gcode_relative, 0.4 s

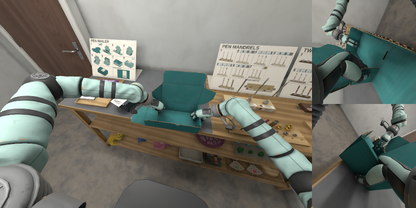R 512 -101 854, 18 14 -97, -4 99 13, 5, tips 21 29 103, 18 46 104, 4 47 104. L 512 111 886, 40 1 -92, -1 100 1, 0, tips 13 -31 104, 18 -40 105, 4 -41 105. Base. Camera 139 22 1355, 65 19 -74, 24 -97 -3

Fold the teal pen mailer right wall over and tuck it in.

T1 G91 G1 X6.6 Y-0.1 Z-1.5 A0.0 B-3.8 C-0.1 S0.0
